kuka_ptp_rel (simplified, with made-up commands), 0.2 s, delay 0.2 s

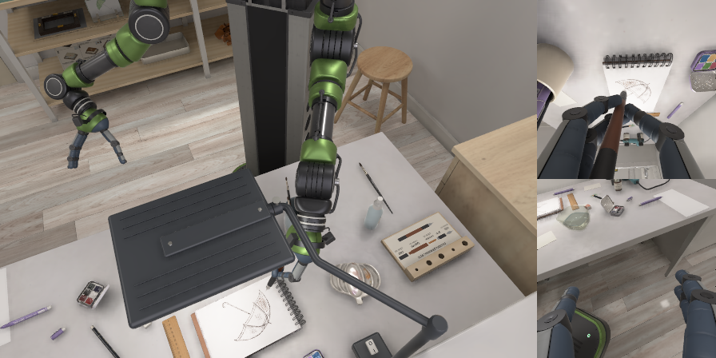R joints 58 1 65 43 -110 -14, 380 -370 94, 66 35 -67, 45 -89 -3, 126, tips 0 -75 146, 12 74 147, -12 74 147. L joints 12 -10 89 -3 -27 -138, 516 262 125, 39 -32 -86, 73 68 8, 0, tips 0 4 145, 12 -15 148, -12 -1 145. Torso joints 797. Base. Camera 829 384 922, -55 -25 -80, -38 93 -3

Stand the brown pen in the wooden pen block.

R: PTP_REL {A1 -0.05, A2 0.06, A3 -0.10, A4 0.01, A5 0.05, A6 0.02}
L: PTP_REL {A1 4.65, A2 -1.61, A3 1.88, A4 -1.97, A5 -0.24, A6 -4.43}
L: GRIP(0.6)
L: SET_thumb({thumb_x 0.0, thumb_y -1.5, thumb_z -0.9})
L: SET_index({index_x 0.0, index_y 1.3, index_z -1.1})
L: SET_middle({middle_x 0.0, middle_y 1.7, middle_z -0.5})
